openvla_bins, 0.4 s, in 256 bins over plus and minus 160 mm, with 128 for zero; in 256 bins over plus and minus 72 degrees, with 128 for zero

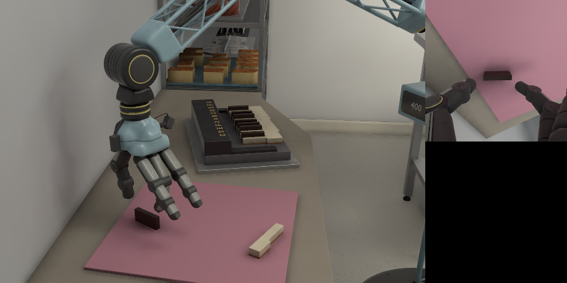R -145 114 1109, 4 93 36, 75 21 -63, 73, tips 0 -50 176, 30 125 157, 0 46 178, -30 125 157. Base. Camera 610, 0 -92 -39

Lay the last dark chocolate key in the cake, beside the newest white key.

131 137 130 128 128 128 122 128 128 128 128 128 128 128 128 128 128 128 128 128 128 128
